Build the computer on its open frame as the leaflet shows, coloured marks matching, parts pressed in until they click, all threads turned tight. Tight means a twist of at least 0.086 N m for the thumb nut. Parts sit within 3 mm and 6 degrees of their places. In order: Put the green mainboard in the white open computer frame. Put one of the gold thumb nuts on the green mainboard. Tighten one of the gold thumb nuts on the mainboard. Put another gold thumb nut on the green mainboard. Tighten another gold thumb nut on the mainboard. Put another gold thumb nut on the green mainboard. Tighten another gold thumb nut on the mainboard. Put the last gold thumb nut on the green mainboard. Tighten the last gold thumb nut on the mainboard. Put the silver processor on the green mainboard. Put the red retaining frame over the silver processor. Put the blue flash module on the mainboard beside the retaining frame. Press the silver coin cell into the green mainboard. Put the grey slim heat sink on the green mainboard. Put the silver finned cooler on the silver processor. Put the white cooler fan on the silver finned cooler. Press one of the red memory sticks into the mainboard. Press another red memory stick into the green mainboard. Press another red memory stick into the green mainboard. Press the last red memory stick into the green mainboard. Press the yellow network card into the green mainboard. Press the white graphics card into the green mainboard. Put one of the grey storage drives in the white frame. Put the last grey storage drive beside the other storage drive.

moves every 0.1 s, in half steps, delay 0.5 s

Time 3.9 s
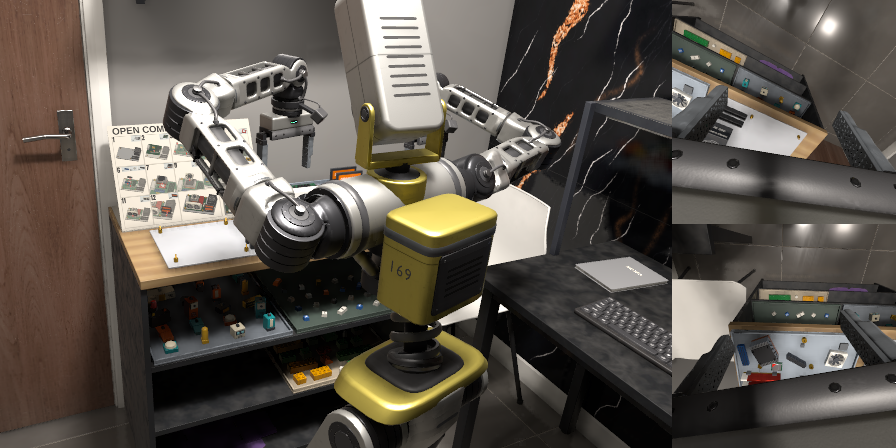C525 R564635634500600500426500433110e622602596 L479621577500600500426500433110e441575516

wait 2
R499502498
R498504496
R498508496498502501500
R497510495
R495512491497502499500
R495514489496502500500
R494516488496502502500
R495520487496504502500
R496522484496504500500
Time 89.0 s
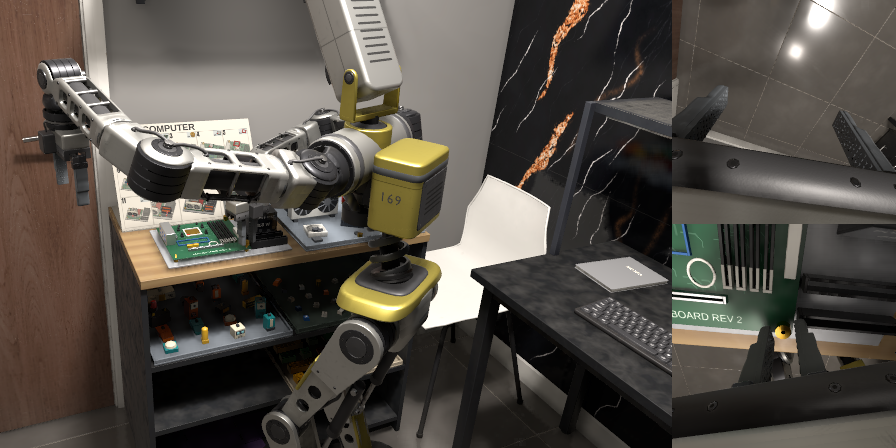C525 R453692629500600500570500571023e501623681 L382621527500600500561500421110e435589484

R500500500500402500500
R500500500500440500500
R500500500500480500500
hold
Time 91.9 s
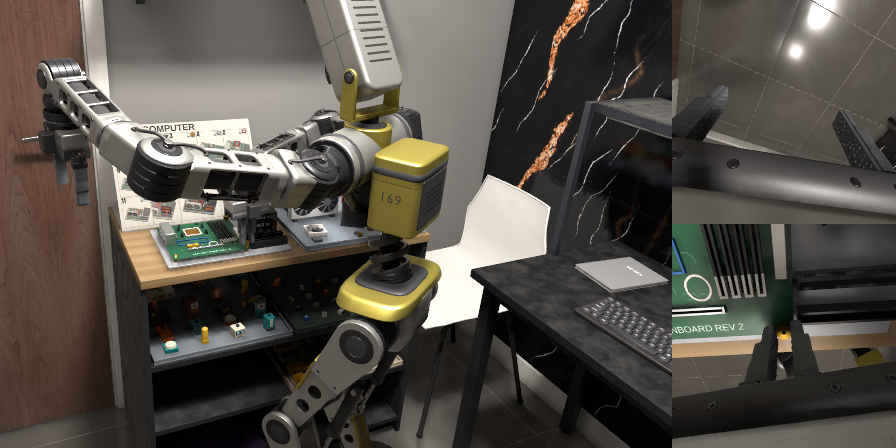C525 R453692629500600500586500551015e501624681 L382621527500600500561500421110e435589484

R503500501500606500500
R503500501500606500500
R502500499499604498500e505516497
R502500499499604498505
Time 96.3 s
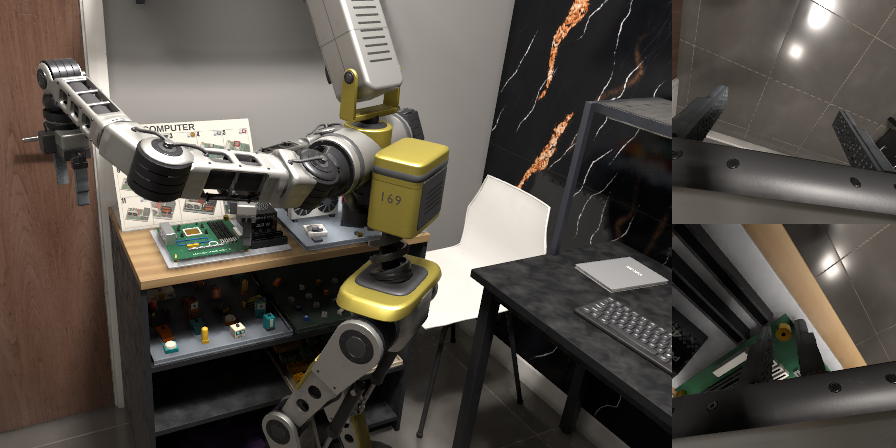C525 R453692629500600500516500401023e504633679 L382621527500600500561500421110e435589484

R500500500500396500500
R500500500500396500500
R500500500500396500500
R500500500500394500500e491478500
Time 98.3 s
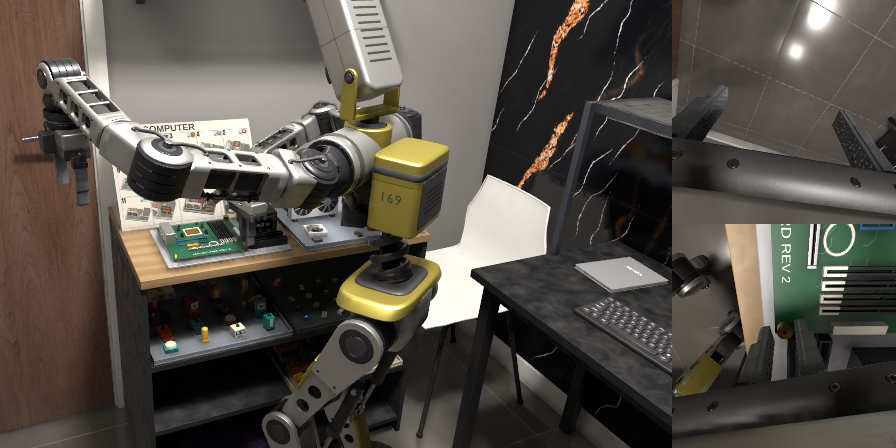C525 R453692629500600500436500577023e499617681 L382621527500600500561500421110e435589484

hold
R502500499500500500495
hold
R502500499500500500495
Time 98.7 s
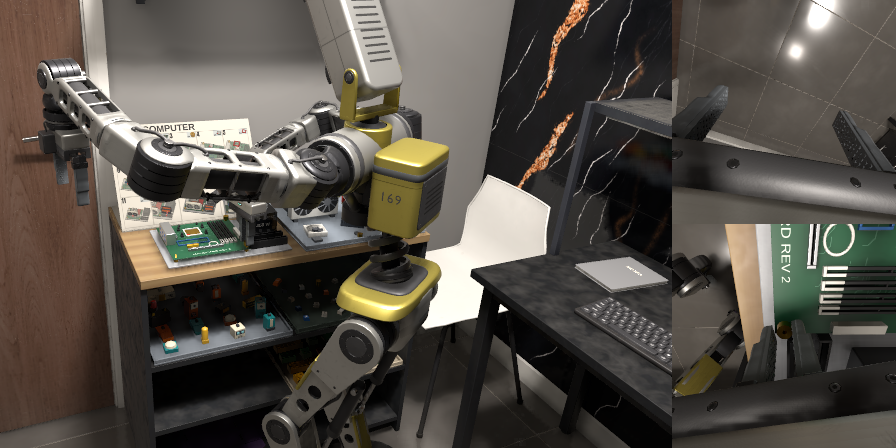C525 R453692629500600500436500577018e499617681 L382621527500600500561500421110e435589484

R502500499500506500500
R502500499500544500500
R502500499500584500500e499504498
R502500499500602500500
R502500499500606500500
R502500499500604500500
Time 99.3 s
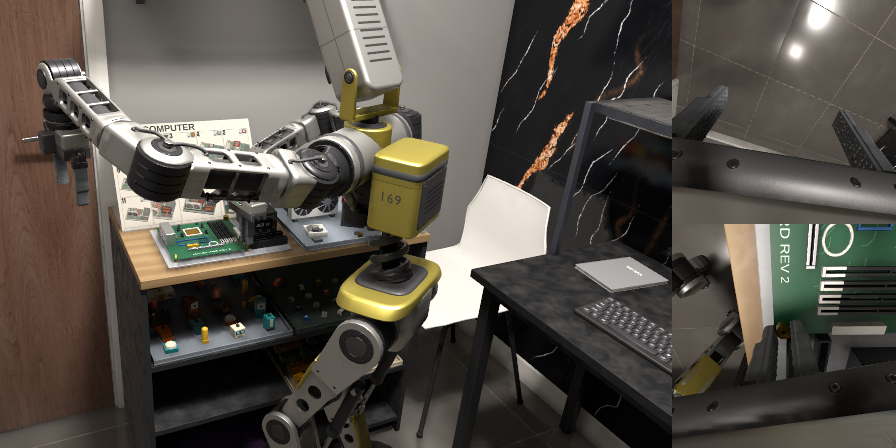C525 R453692629500600500436500577015e500617681 L382621527500600500561500421110e435589484

R500500500500604500500
R500500500500606500500
R500500500500606500500e505510502
R500500500500604500500
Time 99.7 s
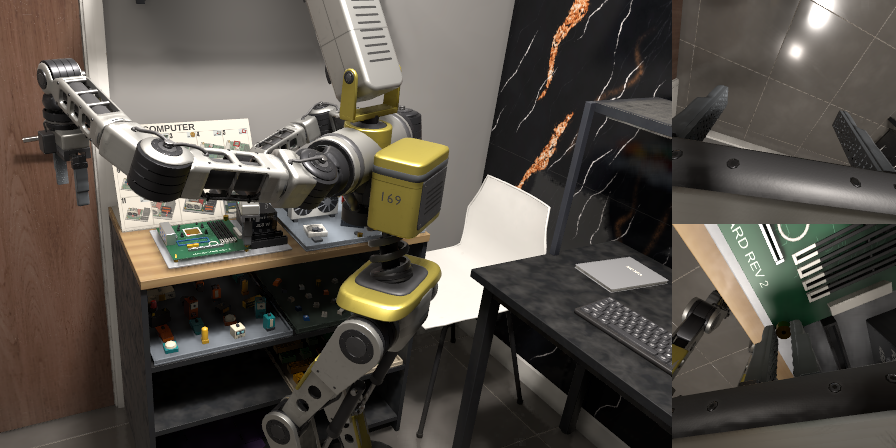C525 R453692629500600500484500599015e500619681 L382621527500600500561500421110e435589484

R500500500500604500500
R500500500500606500500
R502500499498606501500
R503500501498604501500e504512498
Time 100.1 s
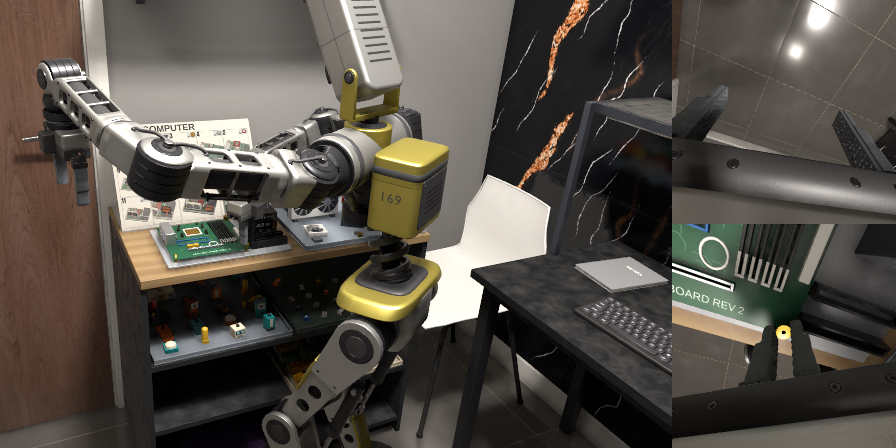C525 R453692629500600500551500586015e501622681 L382621527500600500561500421110e435589484

R503500501500604500500
R503500501500606500500
R503500501499606498500
R503500501499604498500
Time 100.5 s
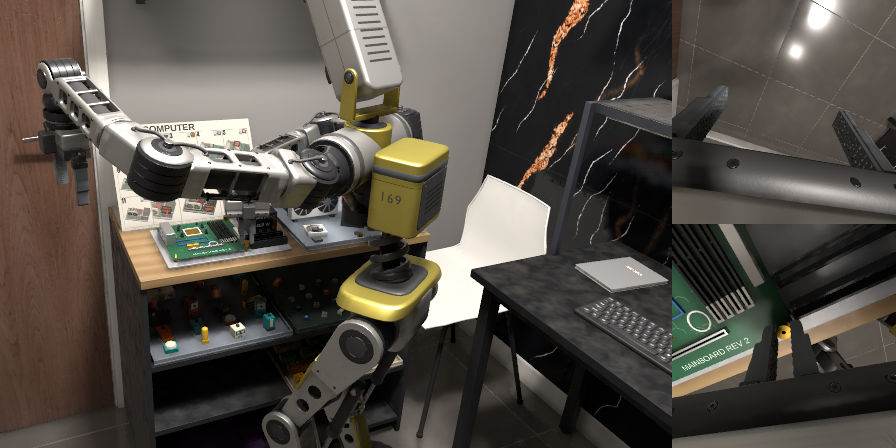C525 R453692629500600501597500523015e502626680 L382621527500600500561500421110e435589484

R503500501500604500500e504516495
R503500501500606500500
R502500499499606498500
R504500498501604497500
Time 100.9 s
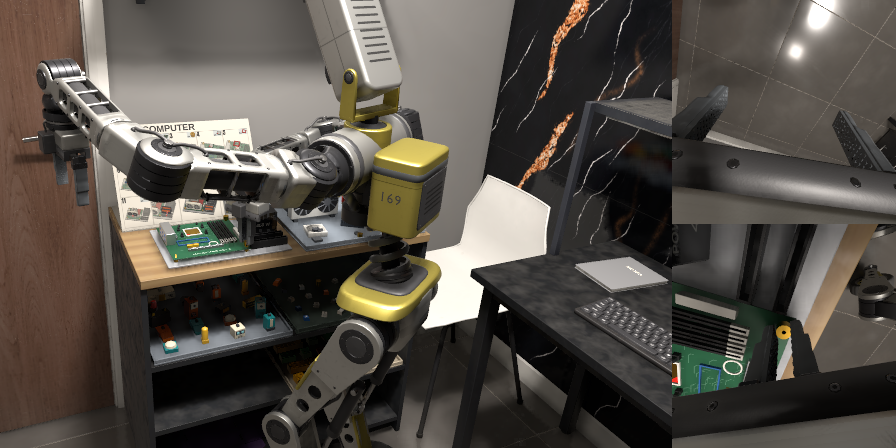C525 R452692629499600500578501438015e503629680 L382621527500600500561500421110e435589484

R504500498500604500500e504516495
R504500498500604500500
R502500499499604498500
R502500499499604498500
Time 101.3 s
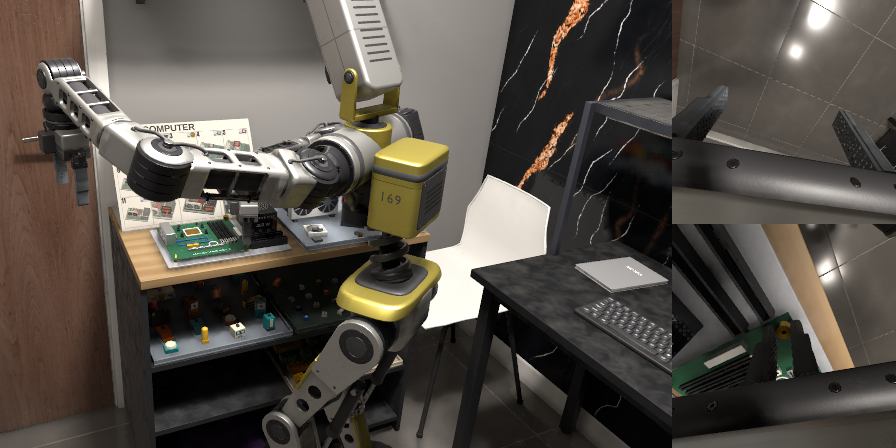C525 R452692629499600500510500400015e505633679 L382621527500600500561500421110e435589484

R502500499500606500500
R502500499500606500500e509520491
R502500499500604500500
R502500499500604500500
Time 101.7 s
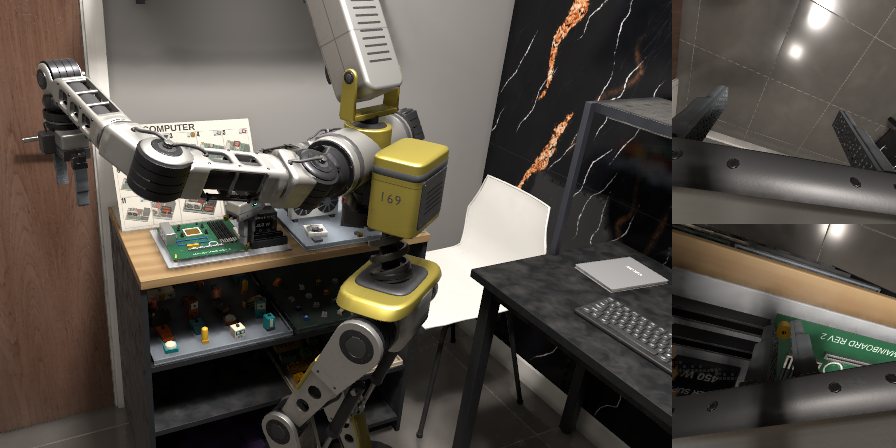C525 R452692629499600500443500418015e506637678 L382621527500600500561500421110e435589484

R502500499500598500500
R502500499500560500500
R502500499500520500500
hold
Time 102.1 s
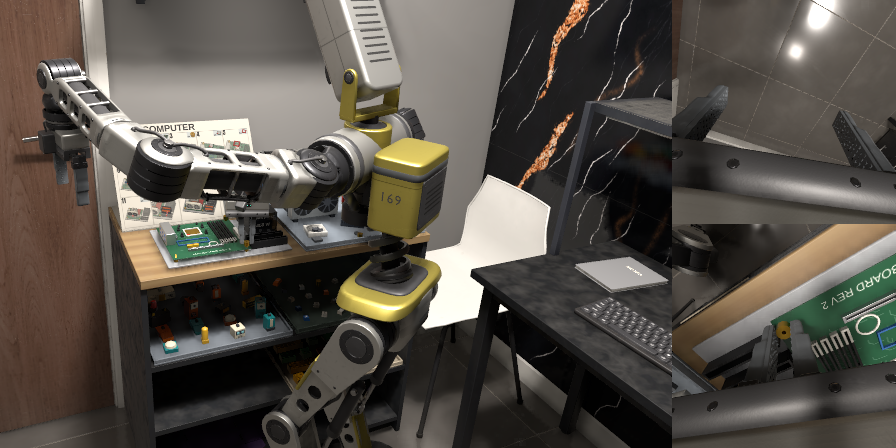C525 R453692629500600500401500483015e508643676 L382621527500600500561500421110e435589484

hold
R502500499500498500510
R502500499500498500508
hold
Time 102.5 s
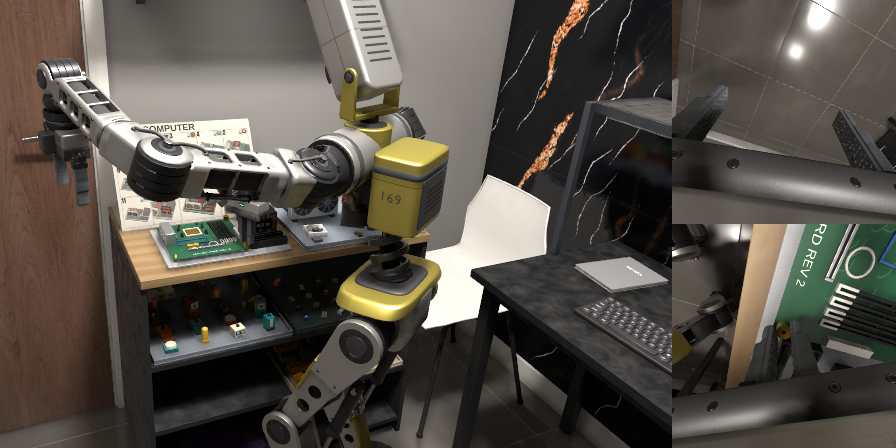C525 R453692629500600500417500556015e509648673 L382621527500600500561500421110e435589484

hold
R499500498500476500500e495488507
R499500498500434500500
R498500501500404500500
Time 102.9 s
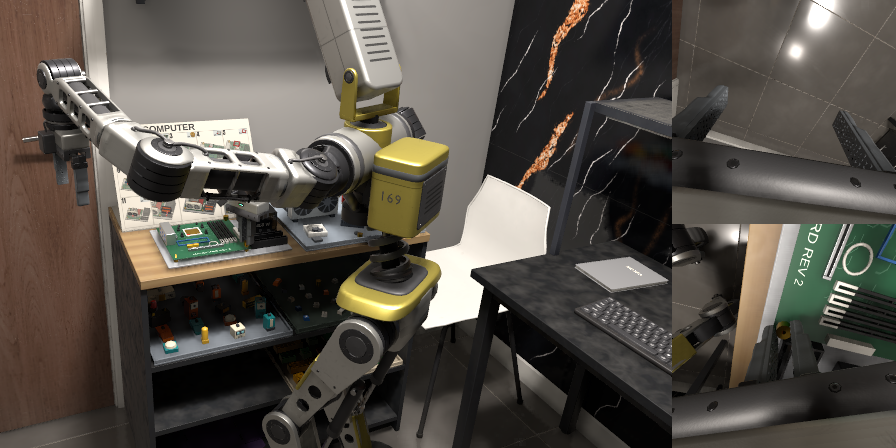C525 R453692629500600500418500557023e509648673 L382621527500600500561500421110e435589484

R501500502500396500500
R501500502500396500500
R500500500499396498500e490472512
R500500500499396498500
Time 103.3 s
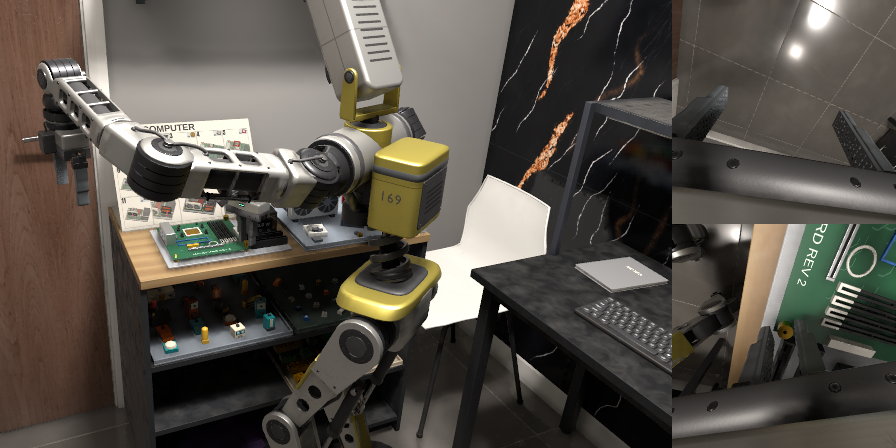C525 R453692629500600500414500550023e509647674 L382621527500600500561500421110e435589484

R500500500500394500500
R500500500500394500500
R500498500500396500500
R500500500500396500500e491472509
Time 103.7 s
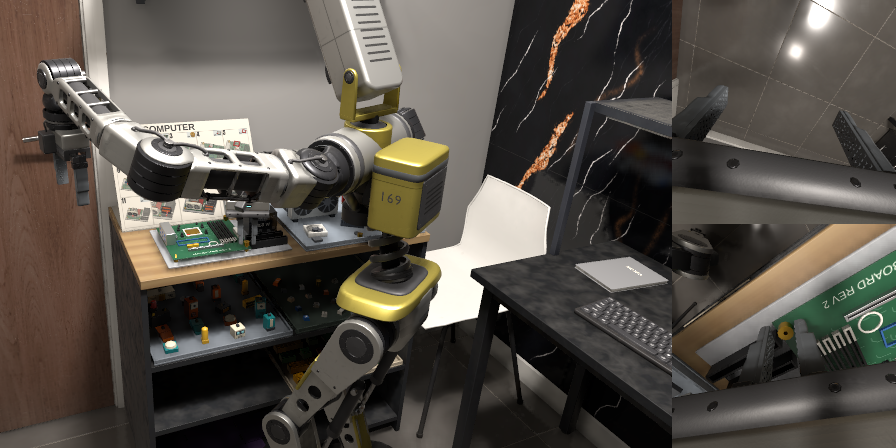C525 R453692629500600500403500477023e508642676 L382621527500600500561500421110e435589484

R500500500500396500500
R500500500500396500500
R500500500500394500500
R500500500500394500500
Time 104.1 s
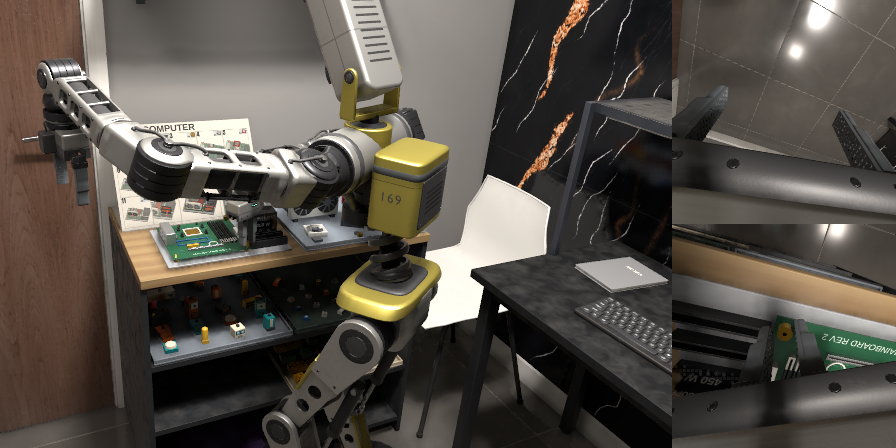C525 R453692629500600500449500414023e506637678 L382621527500600500561500421110e435589484

R500500500500396500500
R500498500500396500500
R500500500500394500500e492478502
R500500500502394499500
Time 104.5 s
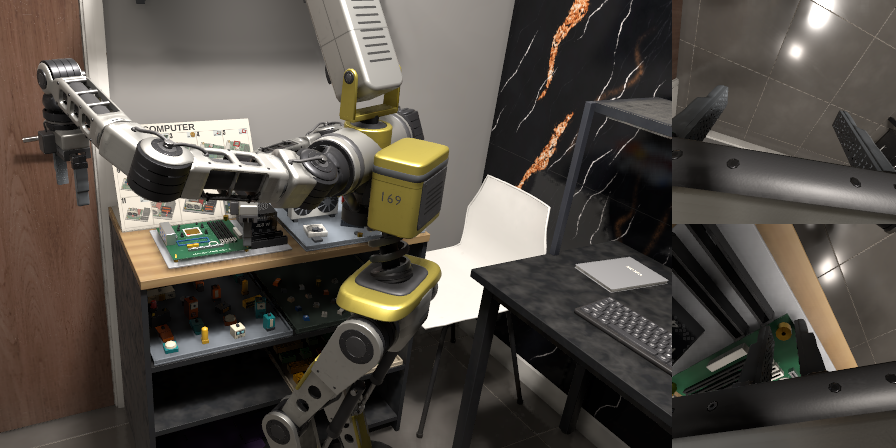C525 R453692629500600500516500401023e504632680 L382621527500600500561500421110e435589484

R500500500500396500500
R500500500500396500500
R498500501500396500500
R499500498500396500500
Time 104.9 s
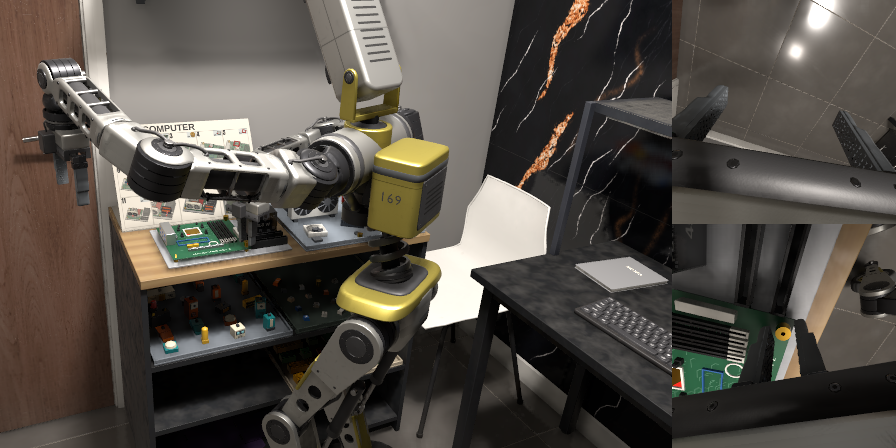C525 R453692629500600500587500451023e503628680 L382621527500600500561500421110e435589484

R500500500500394500500e494480501
R500500500500394500500
R498498501500396500500
R500500500500396500500
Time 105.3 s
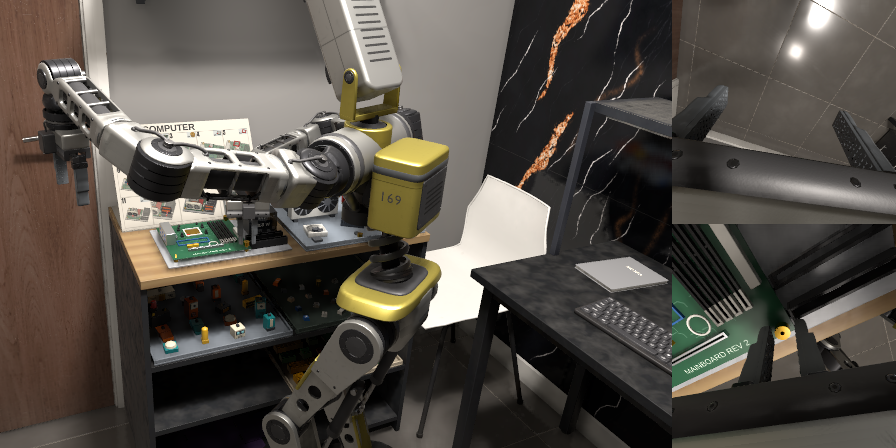C525 R453692629500600500596500529023e502625681 L382621527500600500561500421110e435589484

R500500500500396500500
R502500499500394500500
R500500500500394500500e496484500
R500500500500420500500
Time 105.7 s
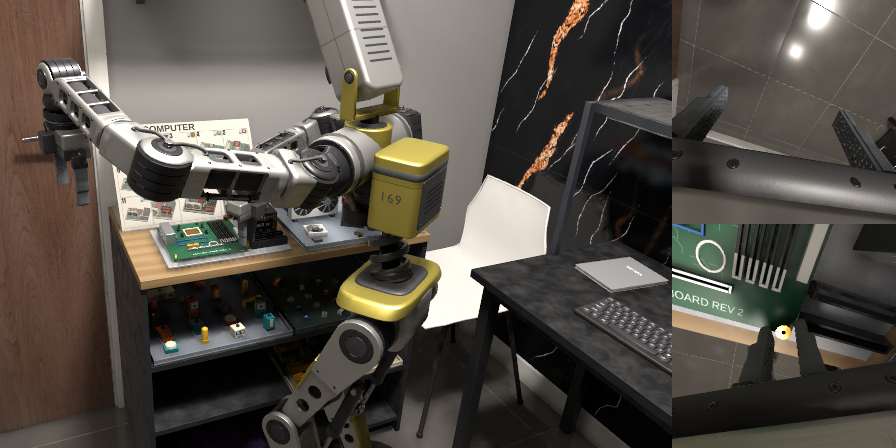C525 R453692629500600500546500589023e501621681 L382621527500600500561500421110e435589484

R500500500500462500500
R500500500
hold
hold
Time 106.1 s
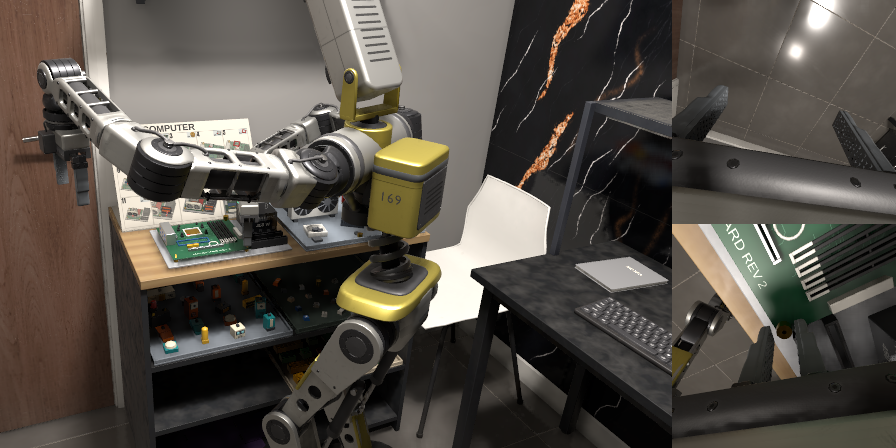C525 R453692629500600500468500595023e500619681 L382621527500600500561500421110e435589484

R500500500500500500495
hold
R500500500500500500495
hold
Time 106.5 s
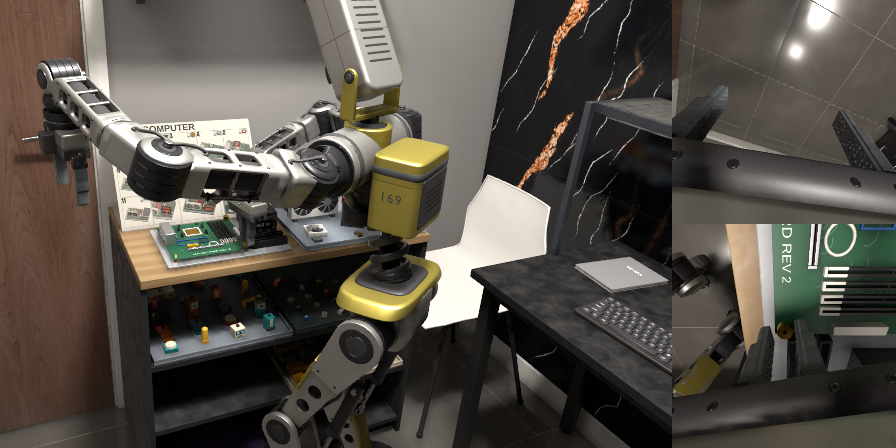C525 R453692629500600500436500577023e499617681 L382621527500600500561500421110e435589484

R502500499500500500495
hold
R502500499500524500500
R502500499500566500500
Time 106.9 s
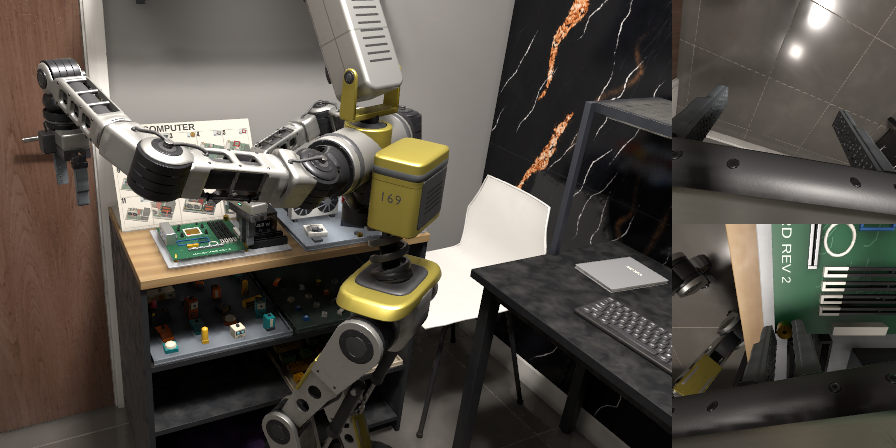C525 R453692629500600500436500577015e499617681 L382621527500600500561500421110e435589484

R502500499500596500500
R502500499500604500500e502510499
R502500499500606500500
R500500500500606500500
R500500500499604498500
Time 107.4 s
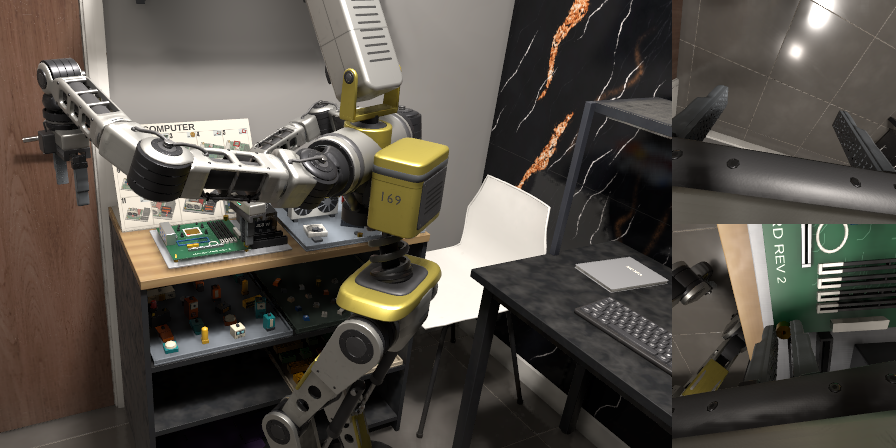C525 R453692629500600500442500581015e499617681 L382621527500600500561500421110e435589484

R500500500500604500500e505510502
R500500500500606500500
R500500500500606500500
R500500500500604500500
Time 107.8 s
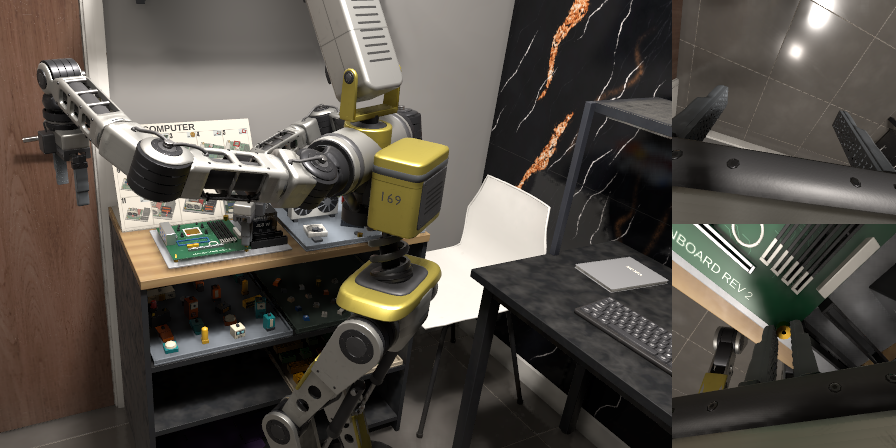C525 R453692629499600500524500597015e500620681 L382621527500600500561500421110e435589484

R502500499500604500500e504512500
R503500501500606500500
R503500501500606500500
R503500501500604500500
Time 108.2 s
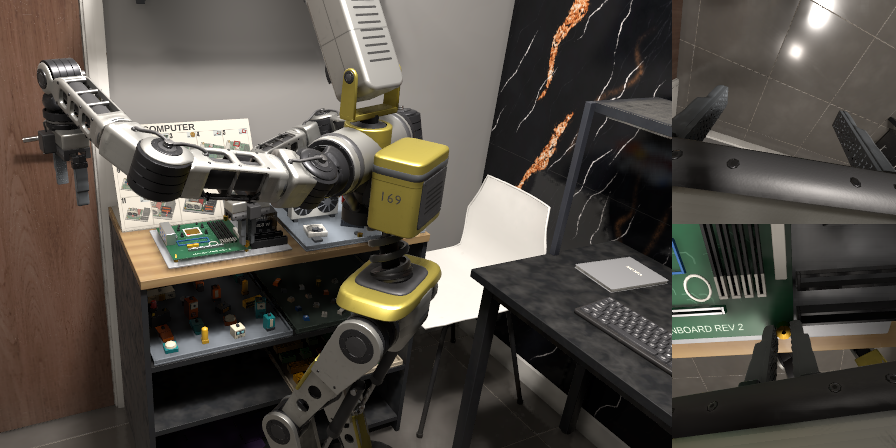C525 R453692629500600500586500551015e501623681 L382621527500600500561500421110e435589484

R503500501500604500500
R503500501500606500500e505514497
R503500501499606498500
R503500501499604498500
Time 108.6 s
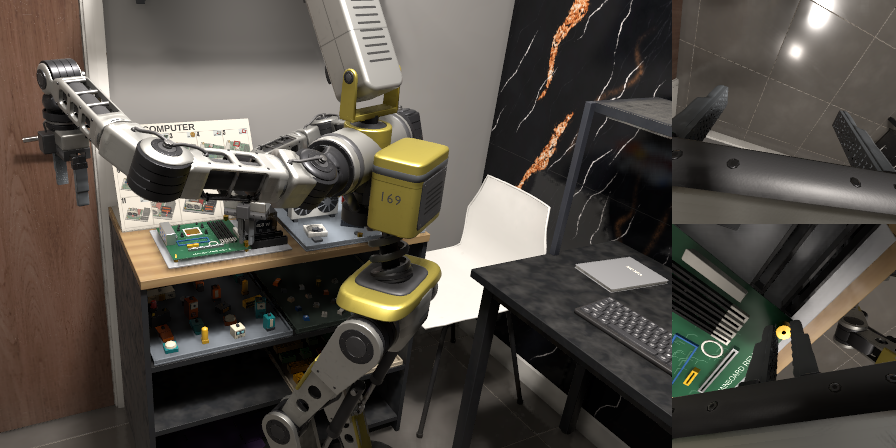C525 R453692629500600500599500483015e502626681 L382621527500600500561500421110e435589484

R503500501500604500500
R502500499500604500500e505516497
R502500499500606500500
R504500498499606498500
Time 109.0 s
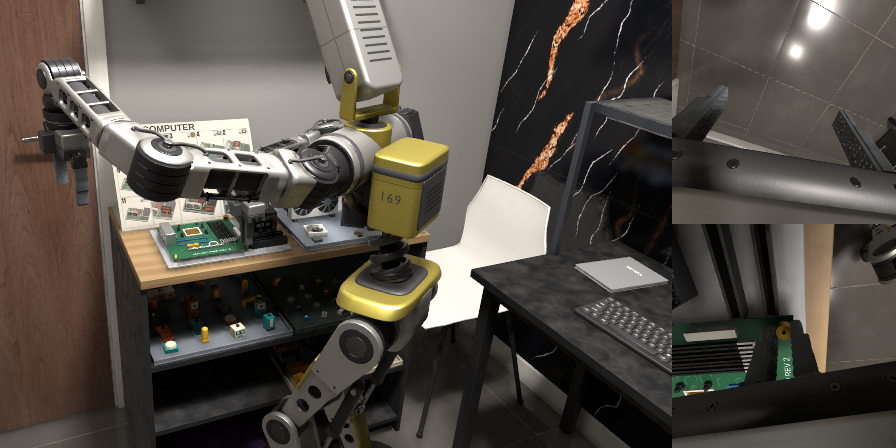C525 R452692629499600500556501417015e504630680 L382621527500600500561500421110e435589484

R504500498499604498500
R504500498500604500500
R502500499500604500500e507520492
R502500499499604498500
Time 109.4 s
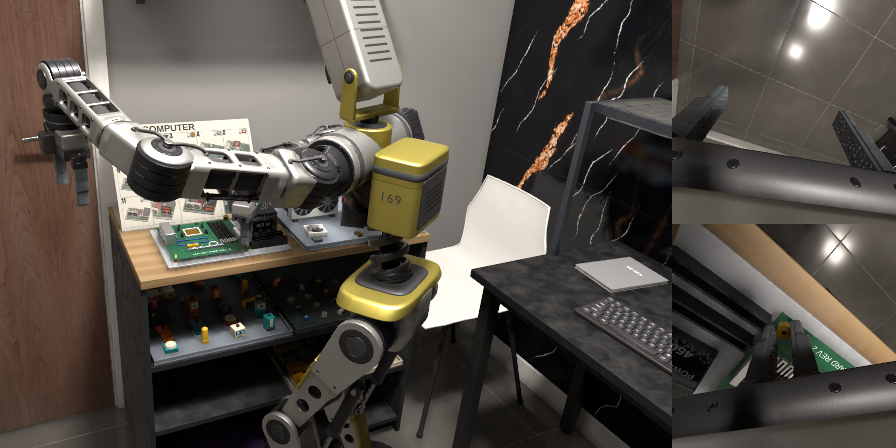C525 R452692629500600500471500404015e505634679 L382621527500600500561500421110e435589484

R502500499500606500500
R502500499500606500500e508524489
R502500499500604500500
R502500499500580500500
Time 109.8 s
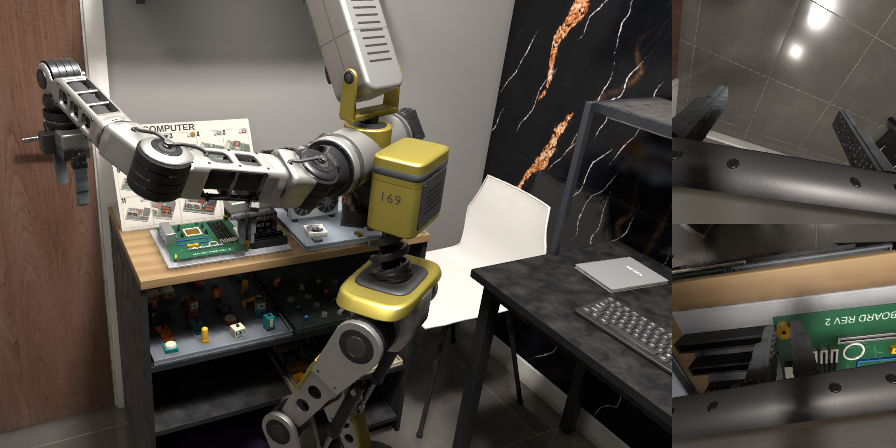C525 R453692629500600501411500455015e506640677 L382621527500600500561500421110e435589484

R502500499500538500500
hold
hold
R502500499500500500510
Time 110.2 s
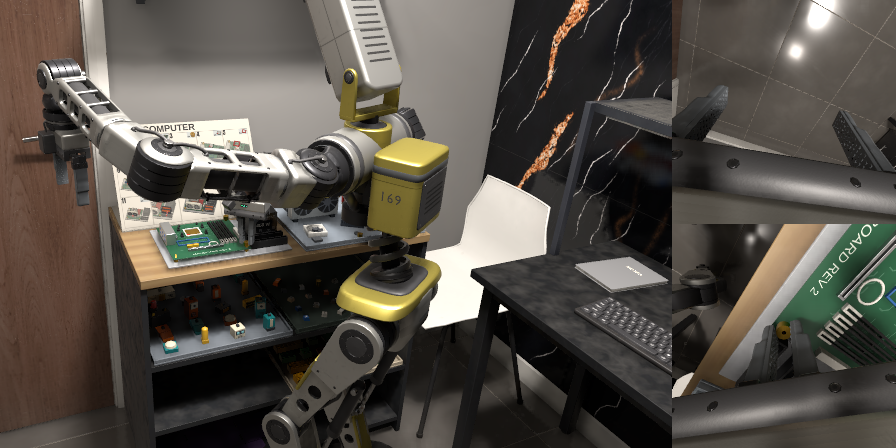C525 R453692629500600500405500533015e508645675 L382621527500600500561500421110e435589484

R502500499500500500508
hold
hold
R500500500500492500500
